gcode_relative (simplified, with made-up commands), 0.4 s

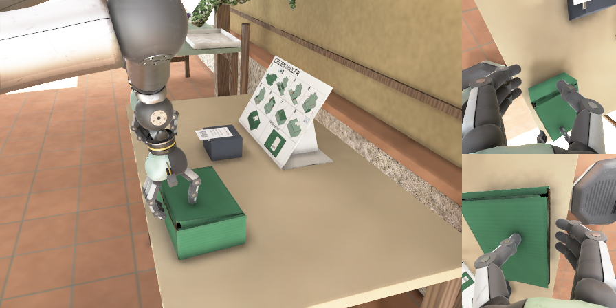R 489 -49 107, 13 0 -99, -99 1 -13, 59, tips 0 -40 145, 23 36 146, 0 36 147, -23 36 146. L 521 221 167, 25 -1 -97, 87 -43 23, 59, tips 0 39 145, 23 -38 147, 0 -38 146, -23 -38 147. Base. Camera 318 -783 631, 34 81 -47, 92 -38 1

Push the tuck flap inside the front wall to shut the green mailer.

T1 G91 G1 X-2.8 Y0.3 Z-12.4 A-0.2 B6.1 C0.0 S55.2
T1 M100 (thumb) 0.0 1.2 0.7
T2 G91 G1 X-0.1 Y0.1 Z0.6 A0.0 B0.0 C0.0 S59.9
